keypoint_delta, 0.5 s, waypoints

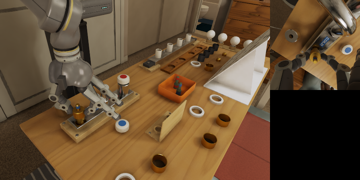R -158 386 410, 0 100 0, 100 0 -7, 32, tips 0 -28 176, 30 124 158, 0 27 178, -30 124 158. Base. Camera 468, 3 60 80, 100 -4 0

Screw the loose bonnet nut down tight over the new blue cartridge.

R500500500519500511480500488t500522491i500484512m500466485r500484512 B500500500
